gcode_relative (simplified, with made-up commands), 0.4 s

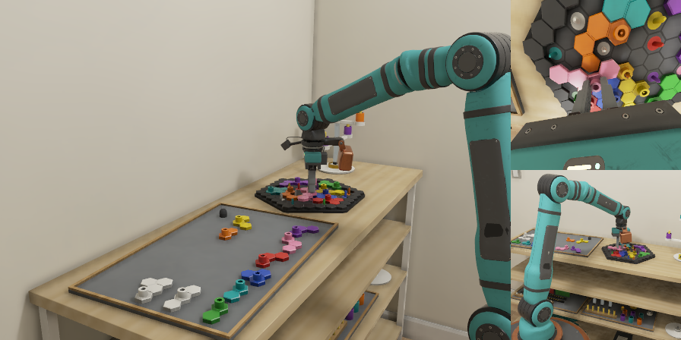R 543 -445 48, 0 0 -100, 13 -99 0, 18. Camera 433 1058 511, 18 -95 -26, -98 -19 0

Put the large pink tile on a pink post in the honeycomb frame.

G91 G1 X-0.4 Y0.0 Z-14.2 A0.0 B0.0 C0.0 S0.0
